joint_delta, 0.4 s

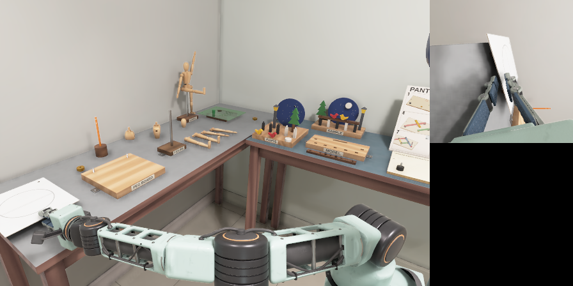R joints -60 76 -67 67 -13 5 -8, 845 276 916, 95 -12 -27, 27 -3 96, 19. Torso joints 220. Base. Camera 113 614 1438, 43 -81 -40, -88 -48 1

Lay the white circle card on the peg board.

R516503506479498505497500 B500500500
